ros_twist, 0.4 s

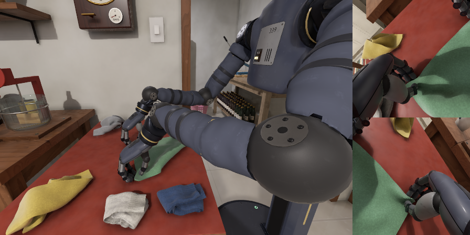R 593 -82 814, -4 -3 -100, 87 49 -5, 11, tips 16 38 121, 21 61 124, 4 65 124, -12 63 121, -28 65 110. L 541 118 814, -5 0 -100, -100 1 5, 11, tips 16 -38 121, 21 -62 124, 4 -66 124, -12 -64 122, -28 -66 109. Base. Camera 417 548 1161, -1 -94 -35, -100 2 -3

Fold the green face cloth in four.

right_twist: {linear: {x: -0.005, y: -0.005, z: -0.003}, angular: {x: 0.00, y: 0.00, z: 0.00}}
right_gripper: {position: 0.003}
right_thumb: {thumb_x: 0.000, thumb_y: 0.003, thumb_z: 0.000}
right_index: {index_x: 0.000, index_y: -0.005, index_z: 0.000}
right_middle: {middle_x: 0.000, middle_y: -0.007, middle_z: 0.000}
right_ring: {ring_x: 0.000, ring_y: -0.008, ring_z: 0.000}
right_little: {little_x: 0.000, little_y: -0.009, little_z: 0.000}
left_twist: {linear: {x: -0.007, y: 0.000, z: -0.002}, angular: {x: 0.00, y: 0.00, z: 0.00}}
left_gripper: {position: 0.004}
left_thumb: {thumb_x: 0.001, thumb_y: -0.003, thumb_z: 0.000}
left_index: {index_x: -0.002, index_y: 0.005, index_z: 0.001}
left_middle: {middle_x: 0.000, middle_y: 0.005, middle_z: 0.000}
left_ring: {ring_x: 0.000, ring_y: 0.008, ring_z: 0.000}
left_little: {little_x: 0.000, little_y: 0.008, little_z: 0.000}
cmd_vel: {linear: {x: 0.000, y: 0.000}, angular: {z: 0.000}}
